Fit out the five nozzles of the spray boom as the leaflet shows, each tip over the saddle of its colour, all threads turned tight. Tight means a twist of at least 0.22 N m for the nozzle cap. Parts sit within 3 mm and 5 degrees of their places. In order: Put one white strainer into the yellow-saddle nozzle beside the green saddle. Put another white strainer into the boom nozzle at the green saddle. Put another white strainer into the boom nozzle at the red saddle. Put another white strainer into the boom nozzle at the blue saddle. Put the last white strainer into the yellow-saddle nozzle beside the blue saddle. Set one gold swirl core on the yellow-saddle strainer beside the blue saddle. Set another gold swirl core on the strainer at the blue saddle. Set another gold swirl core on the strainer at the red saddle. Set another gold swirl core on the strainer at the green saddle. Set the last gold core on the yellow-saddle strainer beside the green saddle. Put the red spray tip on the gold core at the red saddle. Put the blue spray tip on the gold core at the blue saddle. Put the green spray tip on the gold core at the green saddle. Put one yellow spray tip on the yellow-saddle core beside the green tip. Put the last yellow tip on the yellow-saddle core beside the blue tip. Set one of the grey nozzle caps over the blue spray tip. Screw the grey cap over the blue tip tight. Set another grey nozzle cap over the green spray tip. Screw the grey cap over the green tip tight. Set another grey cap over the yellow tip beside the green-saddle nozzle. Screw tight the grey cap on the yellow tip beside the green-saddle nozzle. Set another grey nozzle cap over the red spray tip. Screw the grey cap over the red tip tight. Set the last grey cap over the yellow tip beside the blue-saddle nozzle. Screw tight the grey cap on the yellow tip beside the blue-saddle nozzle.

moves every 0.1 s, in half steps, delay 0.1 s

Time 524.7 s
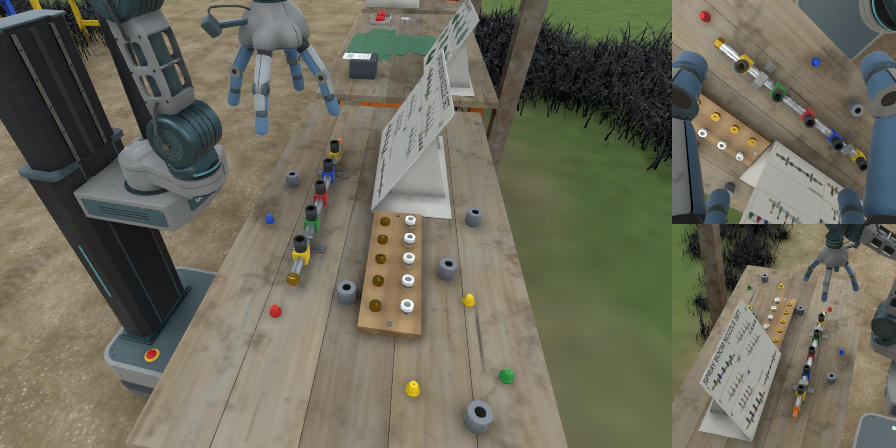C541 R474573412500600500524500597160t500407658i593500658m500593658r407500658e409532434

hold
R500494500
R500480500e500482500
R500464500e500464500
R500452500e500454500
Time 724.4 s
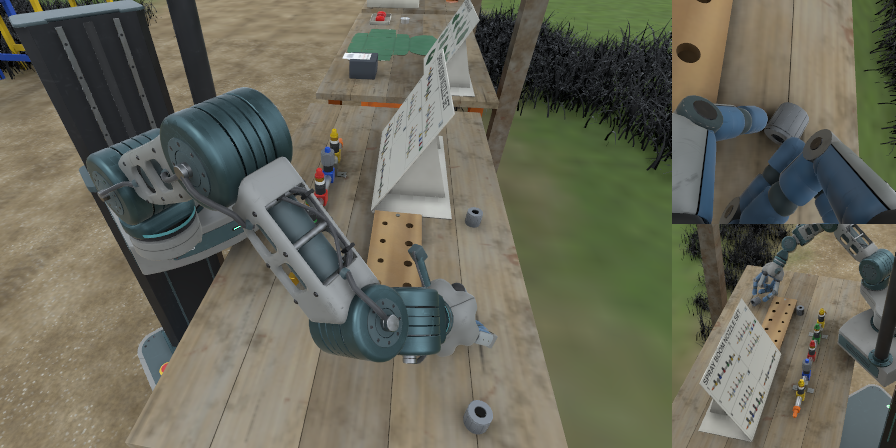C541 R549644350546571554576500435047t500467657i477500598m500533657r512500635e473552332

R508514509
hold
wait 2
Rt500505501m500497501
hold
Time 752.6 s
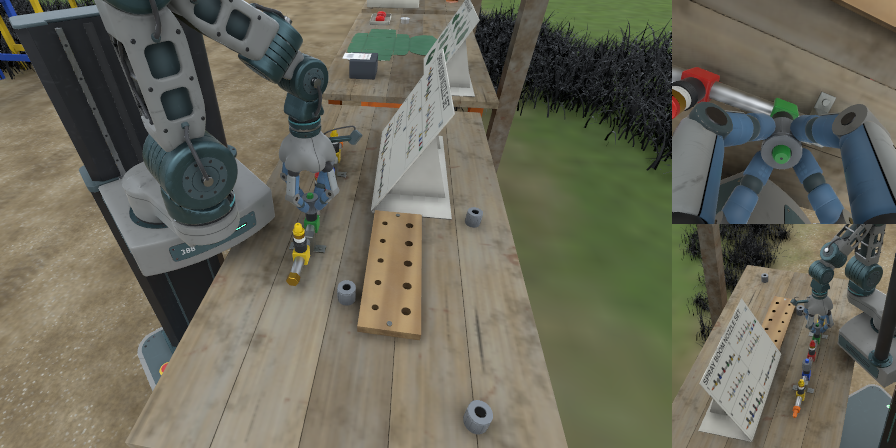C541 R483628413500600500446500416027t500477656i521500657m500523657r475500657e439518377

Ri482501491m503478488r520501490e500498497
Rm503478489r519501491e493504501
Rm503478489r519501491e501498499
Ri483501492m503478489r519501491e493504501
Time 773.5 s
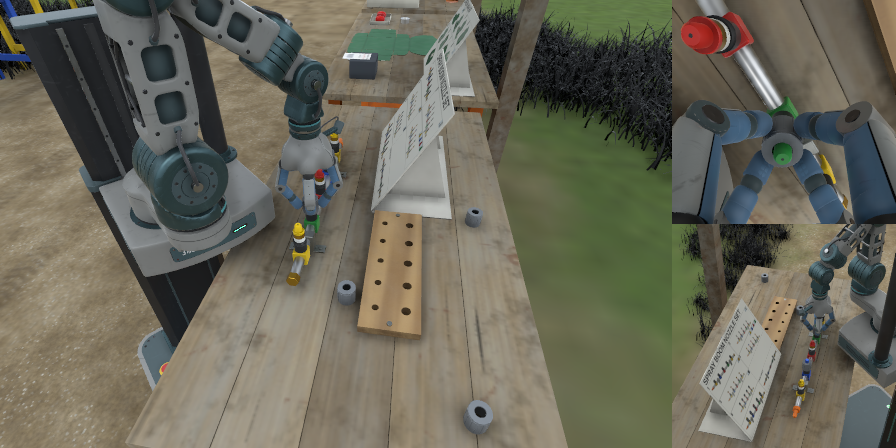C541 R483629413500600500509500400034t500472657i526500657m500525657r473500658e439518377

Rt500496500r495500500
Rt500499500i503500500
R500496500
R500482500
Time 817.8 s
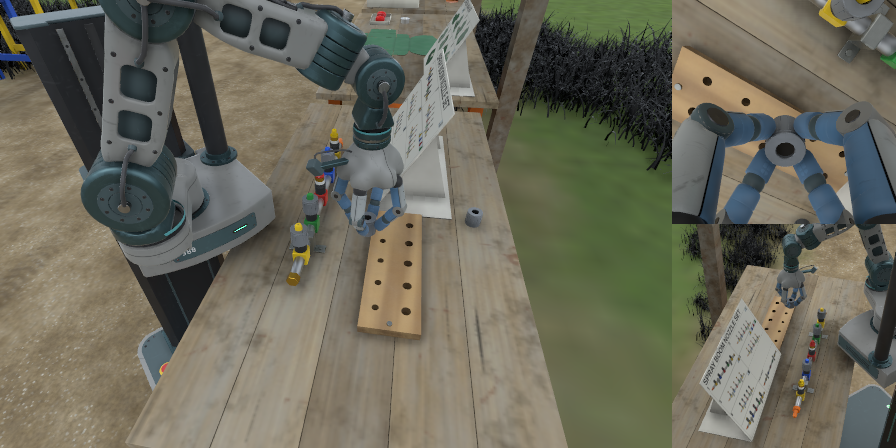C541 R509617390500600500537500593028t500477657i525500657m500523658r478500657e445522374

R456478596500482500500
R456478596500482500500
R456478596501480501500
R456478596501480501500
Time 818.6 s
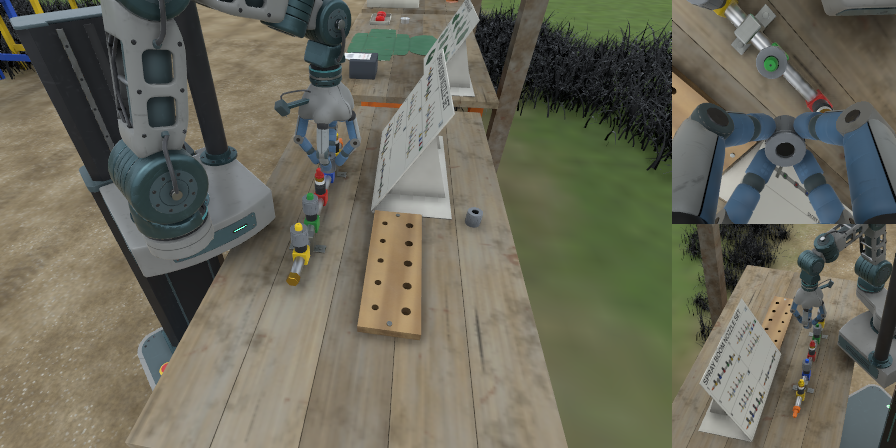C541 R491608429500600500511500599028t500477657i525500657m500523658r478500657e442520382

R477490546500490500500
R489494524
hold
R500500500501500501500
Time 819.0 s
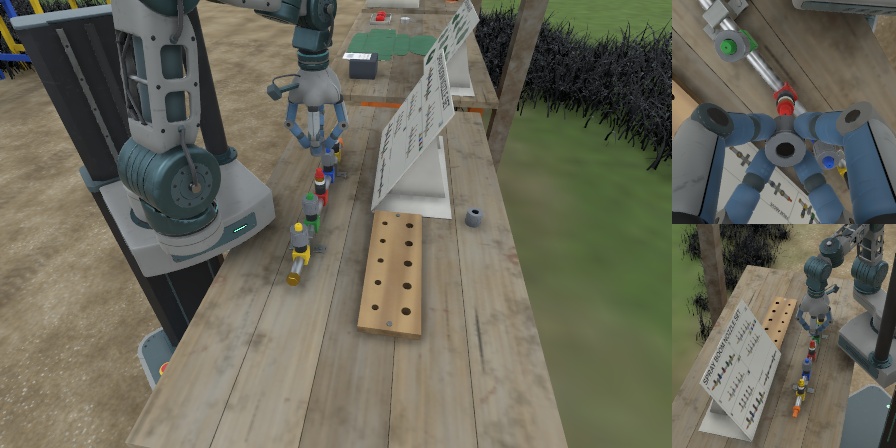C541 R487606438501600500506500600028t500477657i525500657m500523658r478500657e443520384

hold
hold
hold
R501516499
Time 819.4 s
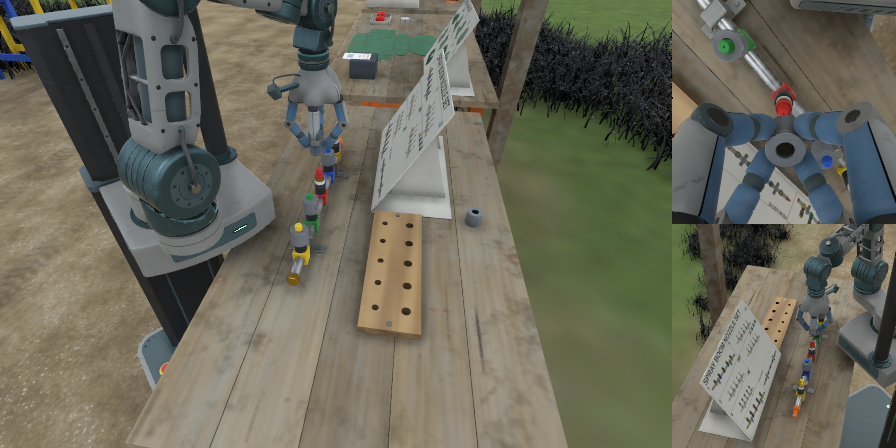C541 R487606438500600500506500600028t500477657i525500657m500523658r478500657e443520384

R503534500
R503548500
R500554500e507512516
R499546499
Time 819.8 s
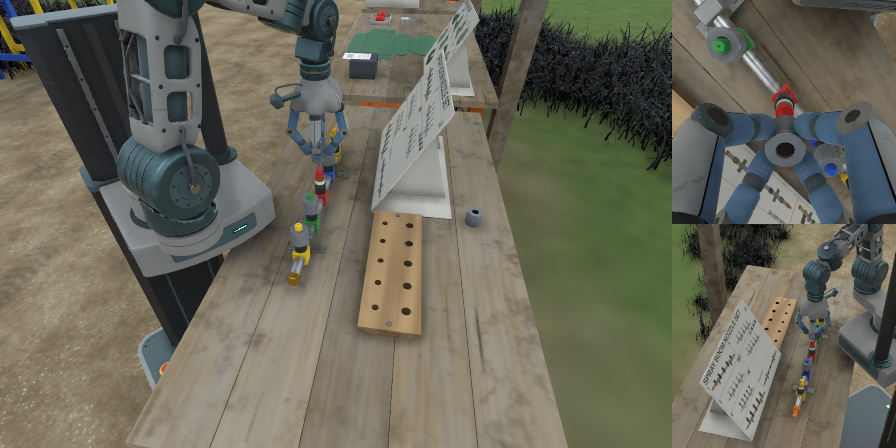C541 R487614438500600500506500600028t500477657i525500657m500523658r478500657e445521387

R499534499
R500526500i479500489m501478489
R500524500m501478489
R500522500m501478489
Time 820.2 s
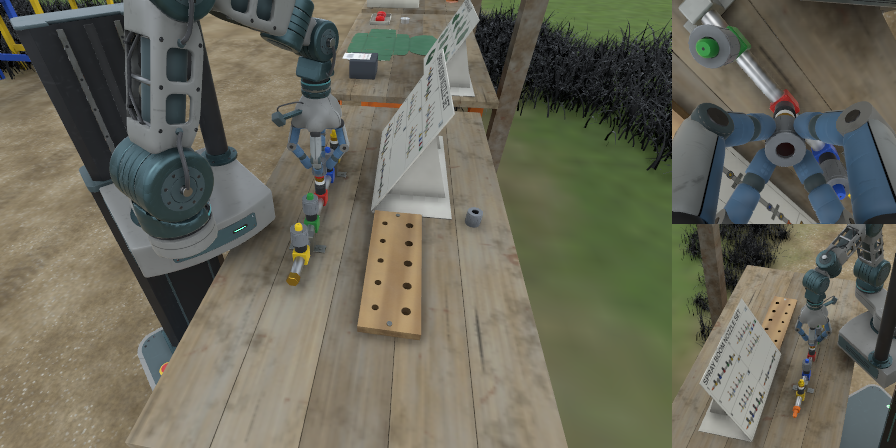C541 R487621438500600500506500600028t500477657i525500657m500523658r478500657e446523389

R500524500m501478489
R500524500t500508496i486500493m501484492r513500493
R500522500m501484492
R500512500m501484492
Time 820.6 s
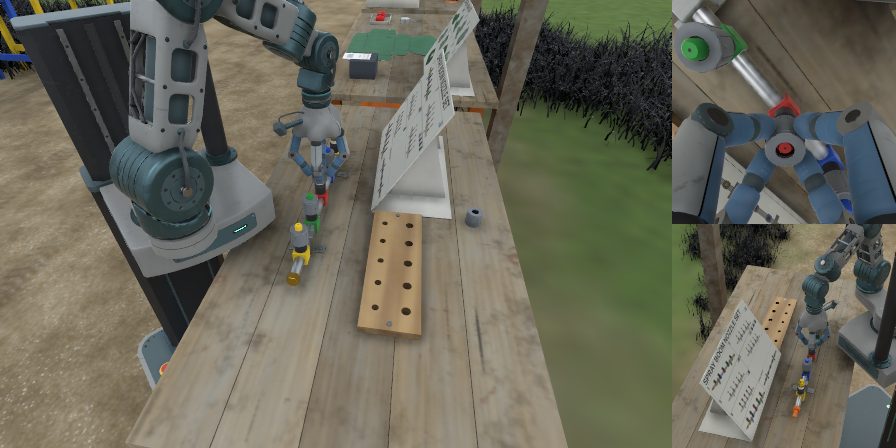C541 R487626438500600500506500600028t500476657i525500657m500523657r478500657e448524390

Rm501485493
Rt500510496i485500493m501484492r514500493
Rt500511496i483500492m501482492r517500493
Rt500513495i480500491m501480490r519500491
R500502500500522500500i479500490m501479489
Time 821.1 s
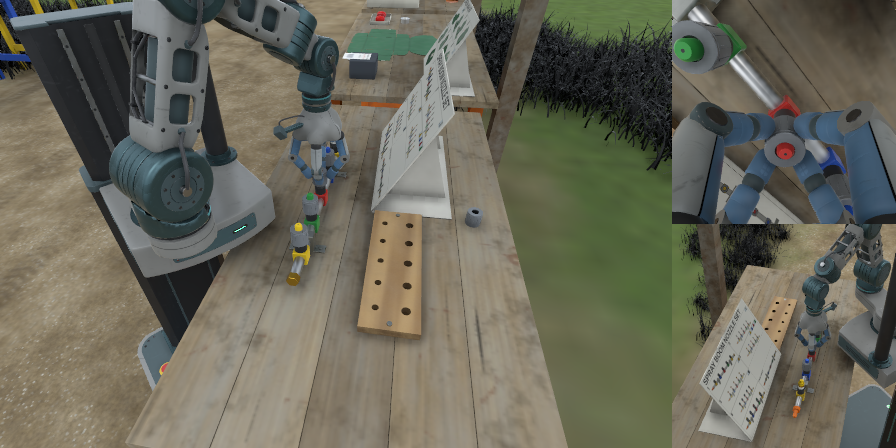C541 R487627438500600500506500600028t500476657i525500657m500523657r478500657e448524390

R500502500500564500500m501479489
R500502500500596500500m501479489r519500490
R500502500500606500500t500513494i480500490m501479489
R500502500500608500500m501479489
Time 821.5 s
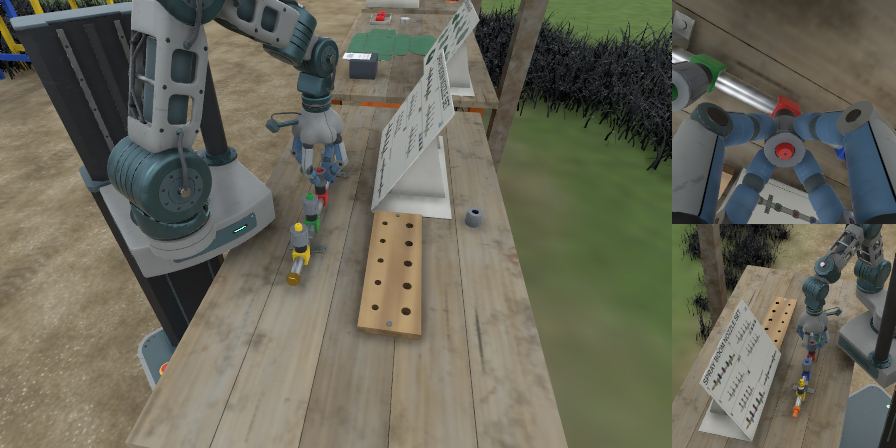C541 R487627438500600500558500581028t500476657i525500656m500523657r478500657e448524390

R500502500500610500500m501479489
R501502501500610500500m502479489
R501502501500608500500m502479489e494510503
R501502501500608500500m502479489
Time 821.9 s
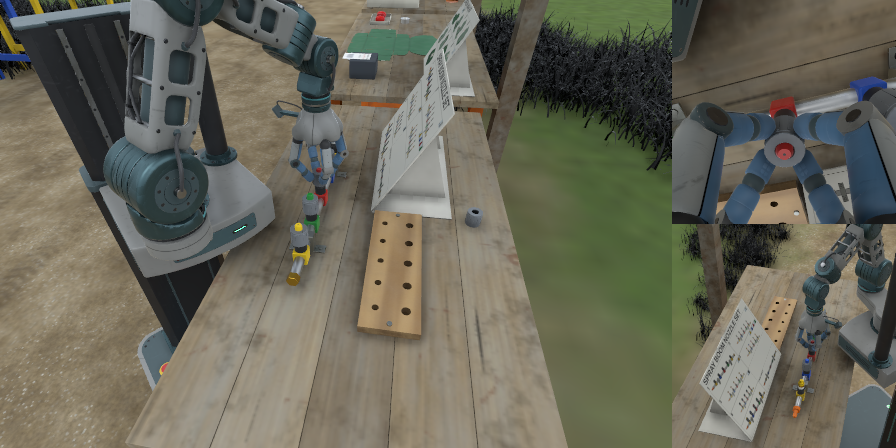C541 R487627438500600500598500518028t500476657i525500656m500523657r478500657e447525391

R501502501500608500500m502479489
R503502500500608500500m502479489
R503502500501610499500m502479489
R503502500501610499500m502479490
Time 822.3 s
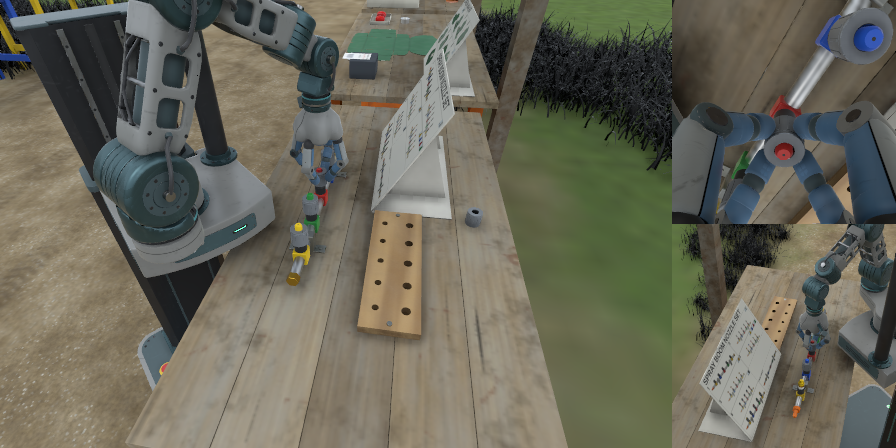C541 R487627438500600500583500445028t500476657i524500656m500523657r478500657e446526391

R503502500500610500500m502479489
R504502502500608500500m502479489
R504502502500608500500m502479489
R503502500500610497500m501479489r520499490
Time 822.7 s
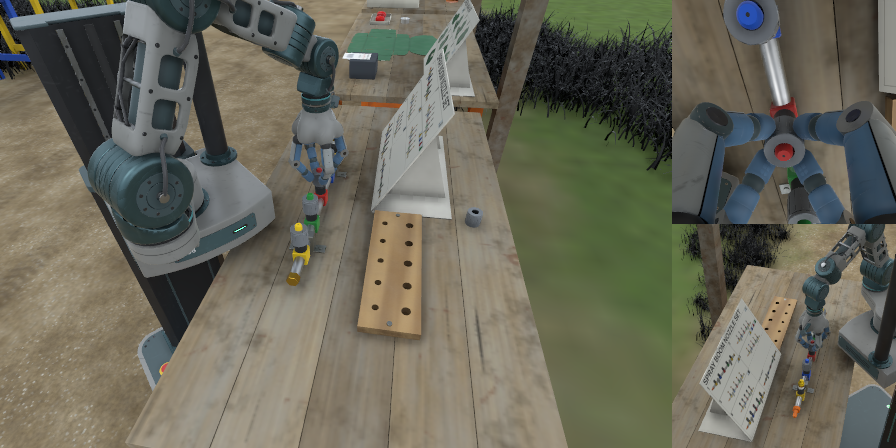C541 R487627438499600500522500402028t500476657i524500656m500523657r477500657e445526391

R503502500499610499500m501479490
R504502499500586500500m501479490
R504502499500546500500m501479489r520499490
Rm501479489r520499490
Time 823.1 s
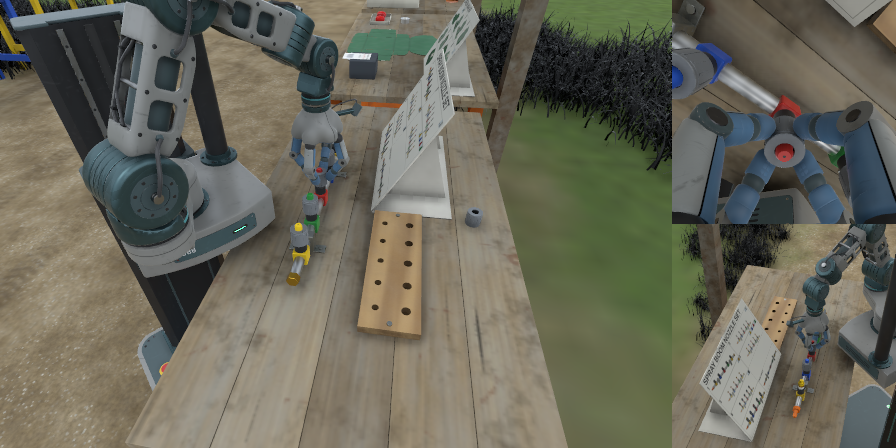C541 R487627438500600500465500406028t500477657i524500656m500523657r477500657e445527391

Rm501479489r520499490
Rm501479490r520499490
Rt500510496i485499493m501484492r515499493
Rt500503499i495500498m500494498r505500498
Rt500499500i501500500m500501500r499500500
Rt500497500i503500500m500503500r497500500
Rt500497500i503500500m500503500r497500500
hold
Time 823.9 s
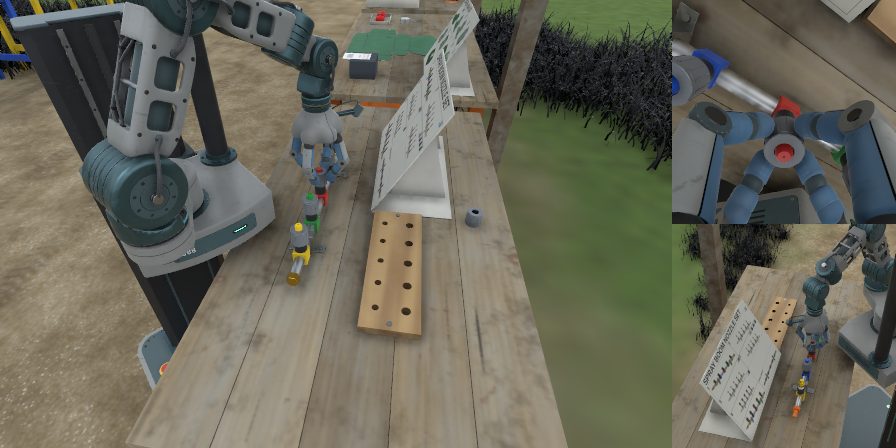C541 R487627438500600500464500407033t500474657i526500656m500526657r474500657e445527391

Ri499500500
Ri499500500
R500500500500492500500
R500500500500456500500r500500499
